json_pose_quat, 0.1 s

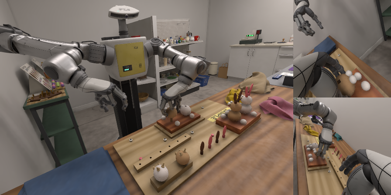R 536 -309 204, 0 26 -97, 71 68 18, 63, tips 12 11 134, 26 91 135, 7 91 136, -11 43 71. L 575 -48 101, -1 1 -100, 16 99 0, 49, tips 13 -17 134, 26 -83 135, 7 -83 135, -11 -46 60. Base. Camera 1024 -452 441, -79 47 -39, 55 83 -9
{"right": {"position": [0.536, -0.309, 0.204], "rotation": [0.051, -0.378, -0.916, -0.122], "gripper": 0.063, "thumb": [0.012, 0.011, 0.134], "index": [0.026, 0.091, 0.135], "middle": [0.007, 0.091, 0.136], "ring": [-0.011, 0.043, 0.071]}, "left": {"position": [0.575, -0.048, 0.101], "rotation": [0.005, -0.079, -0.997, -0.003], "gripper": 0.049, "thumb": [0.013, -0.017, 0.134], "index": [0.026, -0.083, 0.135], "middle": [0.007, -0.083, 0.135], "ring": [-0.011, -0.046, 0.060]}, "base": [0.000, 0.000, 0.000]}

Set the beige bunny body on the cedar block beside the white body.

{"right": {"ring": [-0.011, 0.044, 0.071]}, "left": {"position": [0.575, -0.048, 0.096], "gripper": 0.034, "thumb": [0.014, -0.028, 0.133], "index": [0.025, -0.077, 0.135], "middle": [0.007, -0.078, 0.134], "ring": [-0.011, -0.045, 0.060]}}
